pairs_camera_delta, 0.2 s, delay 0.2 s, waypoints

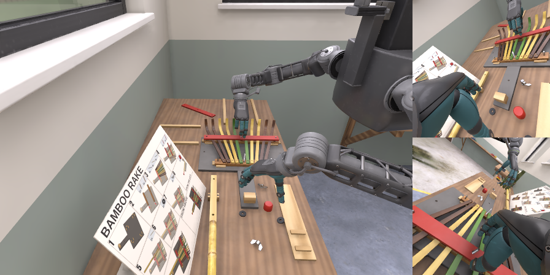R 166 -30 1144, -2 85 53, -4 53 -85, 44, tips 15 15 125, 23 81 127, 6 67 122, -10 41 66. L 172 156 741, 0 84 54, 74 36 -56, 96, tips 15 12 123, 21 -106 124, 4 -106 125, -13 -107 122. Base. Camera 650, 0 -84 -54

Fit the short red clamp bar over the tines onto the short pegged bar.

R: position x=+0 y=+0 z=+0 rotation rx=+0.5 ry=-0.2 rz=-0.3 grip=+29 thumb thumb_x=+0 thumb_y=-28 thumb_z=-3 index index_x=-7 index_y=+25 index_z=-3 middle middle_x=+0 middle_y=-23 middle_z=-46 ring ring_x=+0 ring_y=+0 ring_z=+0 | L: position x=-1 y=+0 z=+0 rotation rx=+0.0 ry=-0.2 rz=-0.1 | base forward=+0 left=+0 turn_left=+0.0
